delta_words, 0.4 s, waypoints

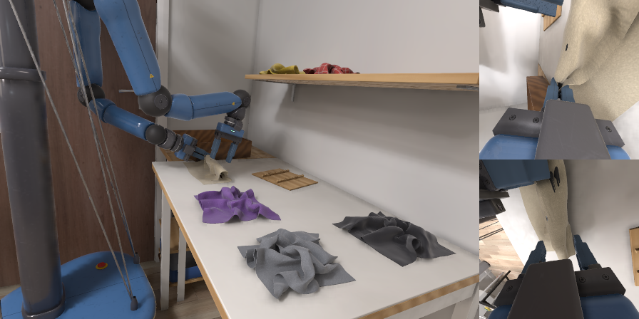R -48 260 1011, -25 96 -12, 87 27 41, 58. L -112 289 1114, 83 41 39, -37 91 -17, 9. Base. Camera 336, 2 25 97, 100 -8 0

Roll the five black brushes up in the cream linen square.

R left 2 tipaway 1 tipright 1 close 4 L right 0 close 1
